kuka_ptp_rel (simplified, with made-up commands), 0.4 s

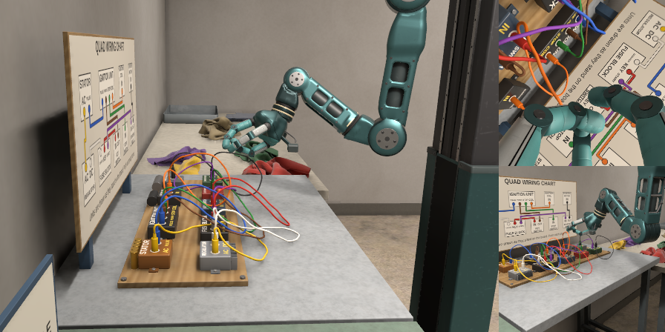R joints 20 -3 129 17 -105 -37, 480 -16 1065, 83 36 -42, 37 20 91, 14, tips 0 14 133, 14 8 153, -14 8 152. Torso joints 811. Base. Camera 551 1150 1310, -10 -97 -24, -100 9 3

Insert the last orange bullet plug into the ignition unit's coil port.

PTP_REL {A1 17.56, A2 -7.27, A3 5.60, A4 14.90, A5 -1.09, A6 -25.59}
GRIP(14.5)
SET_thumb({thumb_x 0.0, thumb_y 1.0, thumb_z -1.9})
